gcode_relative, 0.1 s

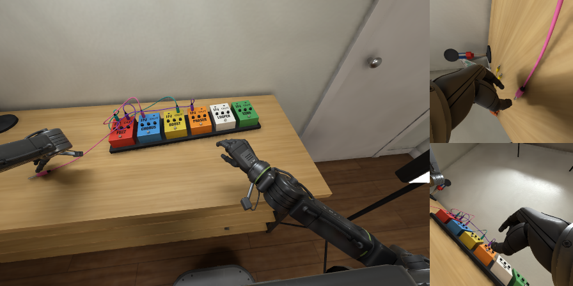R 440 -62 163, 68 46 -57, 47 32 82, 15, tips 13 20 104, 13 59 105, 5 36 62, -8 34 55, -18 33 50. L 533 586 48, -38 60 -71, -83 -56 -4, 15, tips 13 -20 105, 13 -59 106, 5 -37 62, -8 -34 56, -18 -33 50. Base. Head -6 49. Camera 130 -7 560, 65 -7 -76, -11 -99 0

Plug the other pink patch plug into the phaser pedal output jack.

T1 G91 G1 X0.0 Y0.0 Z0.0 A0.0 B0.0 C0.0 S15.3
T2 G91 G1 X0.0 Y0.0 Z0.0 A0.0 B0.0 C0.0 S15.1
